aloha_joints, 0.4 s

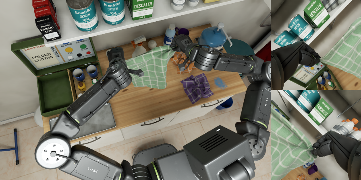R joints 97 44 -71 118 51 -81 63, 552 -104 1377, 40 7 -91, 90 15 40, 0, tips 12 31 105, 19 43 106, 1 44 107, -11 38 102, -23 40 92. L joints 133 48 -110 114 72 -61 66, 554 142 1387, 31 -4 -95, -94 14 -31, 0, tips 13 -35 104, 18 -44 106, 3 -34 103, -10 -38 102, -23 -40 92. Torso joints 901. Base. Camera 141 207 2077, 35 -12 -93, -29 -96 1
[2.317, 0.829, -1.926, 1.984, 1.250, -1.064, 1.153, 0.00, 0.013, -0.035, 0.104, 0.018, -0.044, 0.106, 0.003, -0.034, 0.103, -0.010, -0.038, 0.102, -0.023, -0.040, 0.092, 1.692, 0.768, -1.233, 2.060, 0.895, -1.413, 1.098, 0.00, 0.012, 0.031, 0.105, 0.019, 0.043, 0.106, 0.001, 0.044, 0.107, -0.011, 0.038, 0.102, -0.023, 0.040, 0.092, 0.901, 0.000, 0.000, 0.000]

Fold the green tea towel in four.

[2.317, 0.830, -1.926, 1.984, 1.250, -1.064, 1.151, 0.01, 0.016, -0.060, 0.091, 0.016, -0.027, 0.098, 0.004, -0.032, 0.101, -0.010, -0.038, 0.102, -0.023, -0.040, 0.092, 1.902, 0.708, -1.607, 2.098, 0.823, -1.439, 1.457, 0.00, 0.016, 0.062, 0.091, 0.015, 0.024, 0.097, 0.004, 0.034, 0.101, -0.011, 0.038, 0.102, -0.023, 0.041, 0.092, 0.901, 0.000, 0.000, 0.000]
